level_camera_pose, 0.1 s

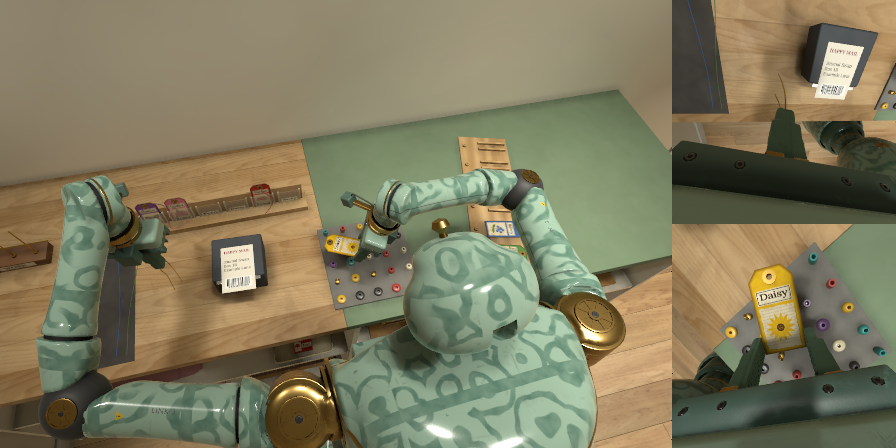R 79 865 446, -27 96 2, 24 4 97, 49. L -331 744 345, 13 99 0, 99 -13 6, 0. Base. Camera 964, 2 86 51, 100 -2 0
R520716361473596502524504597049 L417686336513599500599487506000 B500500500

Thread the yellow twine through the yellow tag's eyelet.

R515716356469595501506501600040 L431683338517599500599483503000
